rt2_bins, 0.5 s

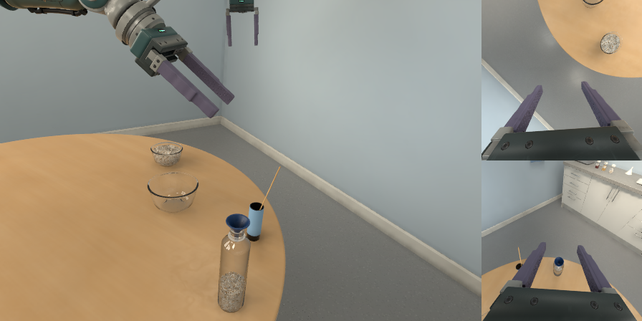R 480 -379 431, 80 -7 -59, -9 -100 0, 64. L 381 307 442, 13 -10 -99, -98 -14 -11, 80. Camera 597 -824 569, -15 88 -46, 98 20 8

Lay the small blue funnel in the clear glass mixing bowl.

0 128 128 92 128 128 128 51 128 128 92 128 128 128 0
